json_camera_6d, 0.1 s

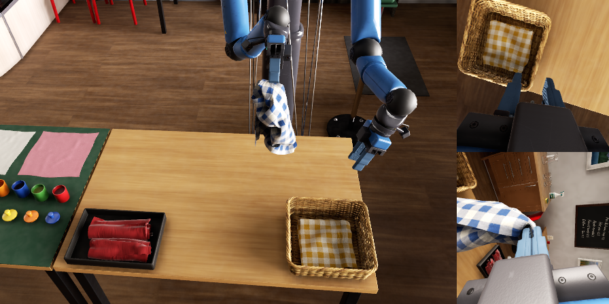R 127 -201 1110, -9 91 -41, -6 -41 -91, 5. L 384 28 1195, -35 72 60, -3 -65 76, 36. Base. Camera 1156, -3 -70 -72
{"right": {"position": [0.127, -0.201, 1.110], "rotation": [0.994, 0.054, -0.091, -0.061, -0.414, -0.908], "gripper": 0.005}, "left": {"position": [0.384, 0.028, 1.195], "rotation": [-0.938, -0.244, -0.248, -0.033, -0.647, 0.761], "gripper": 0.036}, "base": [0.000, 0.000, 0.000]}

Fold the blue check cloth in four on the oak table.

{"right": {"position": [0.127, -0.200, 1.110], "rotation": [0.994, 0.054, -0.092, -0.061, -0.416, -0.907], "gripper": 0.004}, "left": {"position": [0.385, 0.022, 1.213], "rotation": [-0.880, -0.313, -0.356, -0.082, -0.639, 0.765], "gripper": 0.038}, "base": [0.000, 0.000, 0.000]}
